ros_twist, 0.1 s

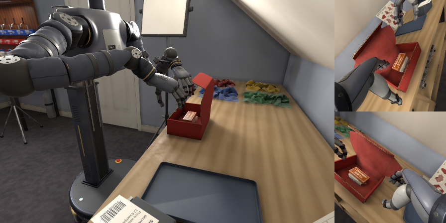R 466 -156 929, 6 25 -97, 97 22 12, 56, tips 15 12 124, 21 83 126, 4 84 125, -13 82 122, -27 84 109. L 430 107 893, 11 -8 -99, -78 62 -14, 96, tips 15 12 123, 21 -106 124, 4 -106 125, -13 -107 122, -28 -105 102. Base. Camera 683 -795 1177, -32 87 -39, 94 35 0

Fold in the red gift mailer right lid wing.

right_twist: {linear: {x: 0.040, y: -0.092, z: -0.025}, angular: {x: 0.18, y: 0.18, z: -0.36}}
right_gripper: {position: 0.047}
right_thumb: {thumb_x: -0.005, thumb_y: -0.060, thumb_z: 0.005}
right_index: {index_x: 0.000, index_y: 0.010, index_z: 0.000}
right_middle: {middle_x: 0.000, middle_y: 0.000, middle_z: 0.000}
right_ring: {ring_x: 0.000, ring_y: 0.000, ring_z: 0.000}
right_little: {little_x: 0.000, little_y: 0.000, little_z: 0.000}
left_twist: {linear: {x: 0.009, y: -0.224, z: -0.019}, angular: {x: -0.09, y: -0.12, z: -0.15}}
left_gripper: {position: 0.096}
left_thumb: {thumb_x: 0.000, thumb_y: 0.000, thumb_z: 0.000}
left_index: {index_x: 0.000, index_y: 0.000, index_z: 0.000}
left_middle: {middle_x: 0.000, middle_y: 0.000, middle_z: 0.000}
left_ring: {ring_x: 0.000, ring_y: 0.000, ring_z: 0.000}
left_little: {little_x: 0.000, little_y: 0.000, little_z: 0.000}
cmd_vel: {linear: {x: 0.000, y: 0.000}, angular: {z: 0.00}}
